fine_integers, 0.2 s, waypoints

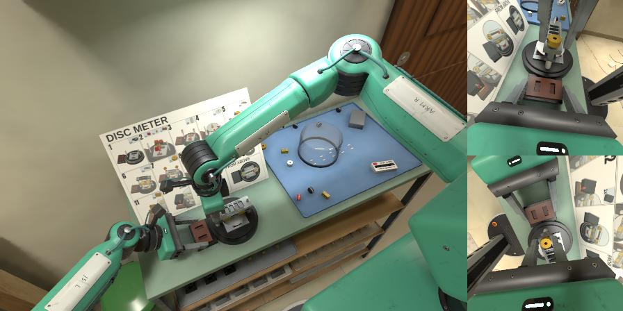R 475 153 104, 0 0 -100, 98 -21 0, 29. L 480 210 28, -6 -82 -57, -100 8 -1, 72. Base. Camera 109 242 763, 59 -26 -76, -48 -87 -7
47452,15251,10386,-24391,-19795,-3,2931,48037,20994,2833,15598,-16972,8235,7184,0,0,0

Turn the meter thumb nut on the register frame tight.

47468,15179,10303,-19184,-24882,29,2931,48032,20934,2862,15710,-16969,8136,6168,16,44,1
